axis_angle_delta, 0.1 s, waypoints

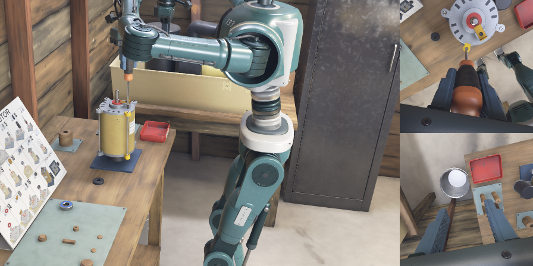R 375 -305 384, -1 -1 -100, -1 100 -1, 50. L 434 52 381, 0 0 -100, -69 -72 0, 29. Base. Camera 67 1611 921, 7 -90 -43, -99 -11 7

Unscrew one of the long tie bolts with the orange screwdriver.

right position: 0.0 0.0 0.0; rotation: 0.70 0.02 0.71 0.5
left position: 0.0 0.0 -0.9; gripper: 0.1
base: 0.0 -0.1 0.0
